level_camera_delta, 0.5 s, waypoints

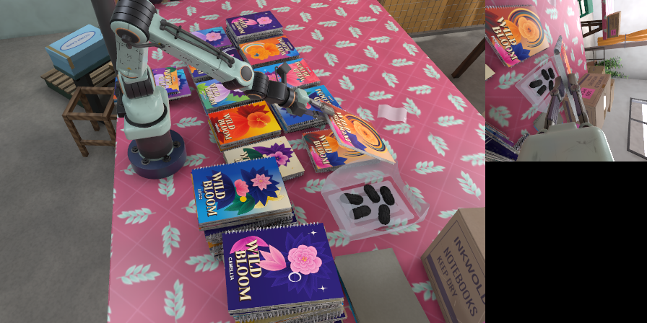R 187 593 653, 83 54 16, 53 -84 10, 7. Camera 847, -1 76 65, 100 2 0

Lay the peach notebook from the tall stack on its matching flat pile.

R530581614501499499493
